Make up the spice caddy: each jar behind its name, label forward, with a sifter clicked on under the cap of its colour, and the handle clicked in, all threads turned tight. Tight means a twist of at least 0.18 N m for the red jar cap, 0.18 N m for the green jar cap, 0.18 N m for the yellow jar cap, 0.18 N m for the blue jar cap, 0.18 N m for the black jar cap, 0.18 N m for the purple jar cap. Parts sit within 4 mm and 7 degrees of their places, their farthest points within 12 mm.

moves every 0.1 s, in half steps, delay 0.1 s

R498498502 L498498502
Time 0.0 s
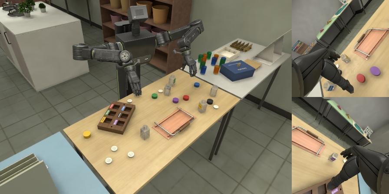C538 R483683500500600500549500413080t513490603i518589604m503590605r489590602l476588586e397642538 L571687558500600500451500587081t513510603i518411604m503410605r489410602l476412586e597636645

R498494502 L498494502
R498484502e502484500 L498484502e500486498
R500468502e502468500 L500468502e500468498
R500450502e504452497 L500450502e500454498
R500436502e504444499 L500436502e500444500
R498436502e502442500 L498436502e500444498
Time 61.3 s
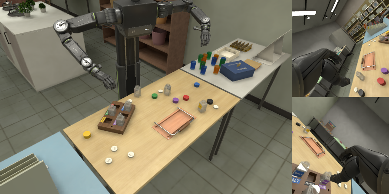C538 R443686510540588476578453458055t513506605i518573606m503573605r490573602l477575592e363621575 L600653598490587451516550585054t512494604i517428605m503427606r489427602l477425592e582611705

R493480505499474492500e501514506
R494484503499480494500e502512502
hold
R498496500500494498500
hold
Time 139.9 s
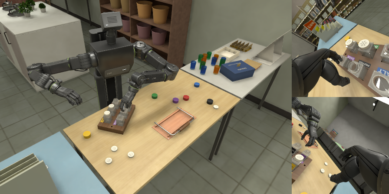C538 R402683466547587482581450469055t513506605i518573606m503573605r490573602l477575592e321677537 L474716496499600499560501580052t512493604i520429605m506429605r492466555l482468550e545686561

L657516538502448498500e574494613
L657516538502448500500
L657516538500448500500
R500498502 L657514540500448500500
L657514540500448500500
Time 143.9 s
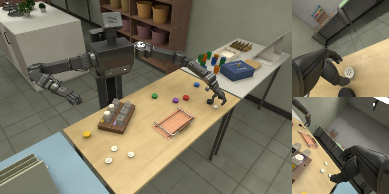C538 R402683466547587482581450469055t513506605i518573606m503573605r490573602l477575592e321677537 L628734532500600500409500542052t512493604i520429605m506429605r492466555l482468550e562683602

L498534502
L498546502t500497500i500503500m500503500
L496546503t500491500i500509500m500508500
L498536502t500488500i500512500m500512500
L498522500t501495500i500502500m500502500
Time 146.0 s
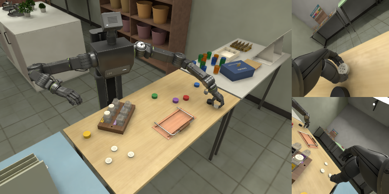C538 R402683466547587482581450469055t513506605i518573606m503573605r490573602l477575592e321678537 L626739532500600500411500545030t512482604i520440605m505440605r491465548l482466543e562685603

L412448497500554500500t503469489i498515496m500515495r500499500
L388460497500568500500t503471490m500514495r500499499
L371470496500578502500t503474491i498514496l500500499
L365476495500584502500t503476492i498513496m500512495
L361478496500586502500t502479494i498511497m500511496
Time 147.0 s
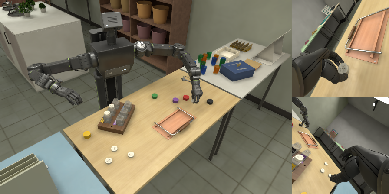C538 R402683466547587482581450469055t513506605i518573606m503573605r490573602l477575592e321678537 L578727529501600500493500600029t513482604i520440605m505440605r492464547l482465543e561677624

L347478494500584502500t502479495m500510497
L345478494500580502500t502478494i498511498
L342476493500576502500i498511497
L342476493500570502500t502480494
L342476493500564502500t502481495i499510497
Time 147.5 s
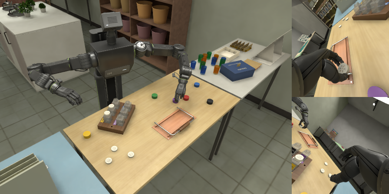C538 R402683466547587482581450469055t513506605i518573606m503573605r490573602l477575592e321678537 L548722527501600500545500589029t513481604i520440605m505440605r492464547l482465543e562678621

L343476495500560502500t502482495e504516440
L343478495500554502500t502481495e505512434
L343478495500548502500i498510498e501518421
L342478493500542502500t502480495e499516411
L342476493500536502500e493520402
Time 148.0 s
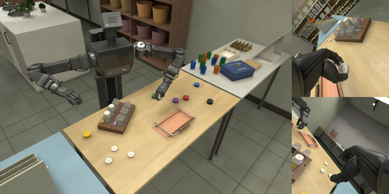C538 R402683466547587482581450469055t513506605i518573606m503573605r490573602l477575592e321678537 L514718525501600500575499566029t513481604i520440605m506440605r492464547l482465543e562681608

L343476495500532502500
L345476494500526502500t502482495m500509497
L345476494500522502500
L345478494498520502500
L345478494498518500500
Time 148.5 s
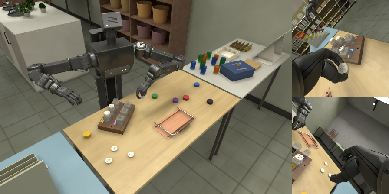C538 R402683466546587482581450469055t513506605i518573606m503573605r490573602l477575592e321678537 L486714523501600500585499553029t513482604i520440605m506440605r492464547l482465543e558685584

L345478496498518502500
L347478496500516502500
L355478497500516502500e422478377
L372482498498514502500e425460395
L400492499498510500500e438466421
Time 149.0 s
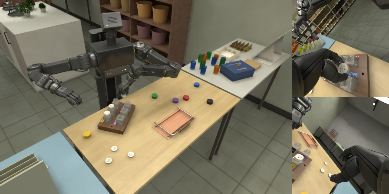C538 R402683466547587482581450469055t513506605i518573606m503573605r490573602l477575592e321678537 L453709521500600500591500542029t513482604i520440605m506440605r492464547l482465543e544683558

L435504499498508500500e459484452
L465510500
L486508500
hold
hold
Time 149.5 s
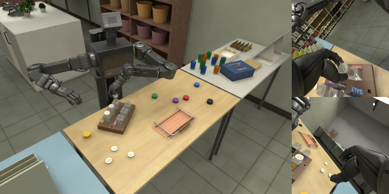C538 R402683466547587482581450469055t513506605i518573606m503573605r490573602l477575592e321678537 L447711521500600500592500539029t513482604i520440605m506440605r492464547l482465543e538681552

hold
hold
hold
L503500504
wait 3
L503504504
L503512504
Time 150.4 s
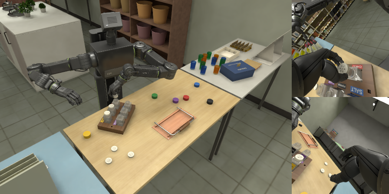C538 R402683466547587482581450469055t513506605i518573606m503573605r490573602l477575592e321678537 L447711521500600500592500539029t513482604i520440605m506440605r492464547l482465543e538681552

L503520504
L501528504
L501532504
L501534504
L500530502
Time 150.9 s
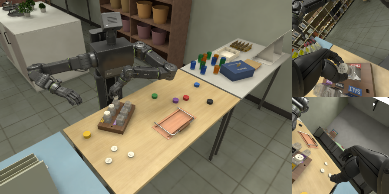C538 R402683466547587482581450469055t513506605i518573606m503573605r490573602l477575592e321678537 L447716521500600500592500539029t513482604i520440605m506440605r492464547l482465543e539684553

L500522502
L500512502
hold
L501502504
hold
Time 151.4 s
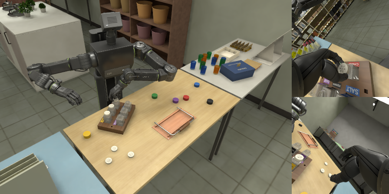C538 R402683466547587482581450469055t513506605i518573606m503573605r490573602l477575592e321678537 L447719521500600500592500539030t513482604i520440605m505440605r492464547l482465543e539686554

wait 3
Lt501490498i499505499m500505499
Lt500501500i500501500m500501500
Li500499500m500499500
Lt500501500i500498500m500498500
Lt500501500i500498500m500498500
Lt500502500i500497500m500497500
Lt500507500i500493500m500493500r500502502l500501503
Lt500506500m500494500r500501502
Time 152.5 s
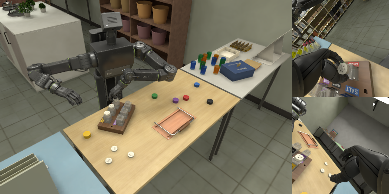C538 R402683466547587482581450469055t513506605i518573606m503573605r490573602l477575592e321678537 L447720521500600500592500539042t513488605i520434606m505433606r492465548l482466544e539686554

Lt500504500i499496500m500497500r500502505l501501505
Lr500500504l500500503
Lr500501503l500500502
Lr500500502l500500501
Ll500500501
Lr500500502
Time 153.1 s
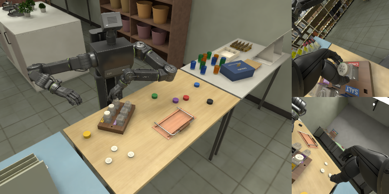C538 R402683466547587482581450469055t513506605i518573606m503573605r490573602l477575592e321678537 L447720521500600500592500539046t513490605i520431606m505432606r492466554l481466549e539686554

L500496502l500500501
L500490502r500500502l501501502
L498484502500500502500
L496478501499500504500
L489476498497500509500
L483476495494500513500
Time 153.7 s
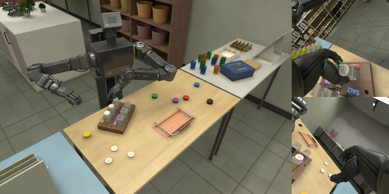C538 R402683466547587482581450469055t513506605i518573606m503573605r490573602l477575592e321678537 L447717521499600499592502539046t513490605i520431606m505432606r492466556l482467550e539685553

L476482492493500515500
L472492491491500520500
L474502492493500517500
L483508495494500513500
L490512500
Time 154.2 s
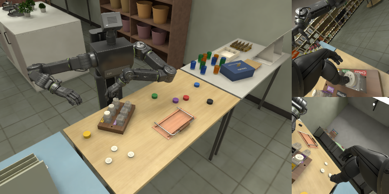C538 R402683466547587482581450469055t513506605i518573606m503573605r490573602l477575592e321678537 L441715519488599495591514539046t513490605i520431606m505432606r492466556l482467550e537689554

L496516501
L498520502498500502500
L500522502t500499500
L500526502
hold
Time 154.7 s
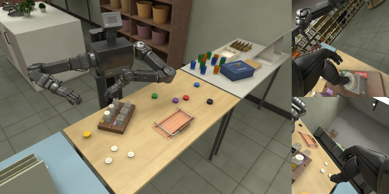C538 R402683467547587482581450469055t513506605i518573606m503573605r490573602l477575592e321677537 L441716519487599494591515539046t512490604i520431606m505432606r492466556l482467550e537690554

L500520500
L500512500t502500501
L500502500
L500492500
L507486505500500500500
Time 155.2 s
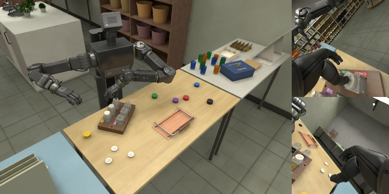C538 R402683466547587482581450469055t513506605i518573606m503573605r490573602l477575592e321678537 L441716519487599494591514539046t513490604i520431606m505432606r492466556l482467550e537690554

L518484509505500491500t501500501
L527488516507500485500
L531500515507500481500t499500500
L529512513507500483500
L522522510506500487500
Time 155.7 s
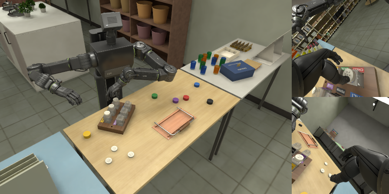C538 R402683466547587482581450469055t513506605i518573606m503573605r490573602l477575592e321678537 L445715521496600498592505539046t513490605i520431606m505432606r492466556l482467550e538686553

L514526508505500491500t500495500i500505500m500505500
L507526505
L503520504i500505500m500505500
Lt500495500i500505500m500505500
L501506504t500499500i500501500m500501500
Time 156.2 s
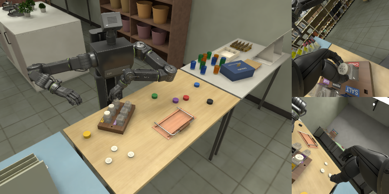C538 R402683466547587482581450469055t513506605i518573606m503573605r490573602l477575592e321678537 L447720521500600500592500539033t513484605i520438606m505438606r492466556l482467550e539687554

Lt501488498i500506499m500506498r500500499l500500499
L501500504t502477493i499511497m499511496r500500497l500500498
L500496502t503471490i499515496m499515495
L500492502t502475492i499513497m500513496l501500498
L500488502t501477493r500500498l501500498
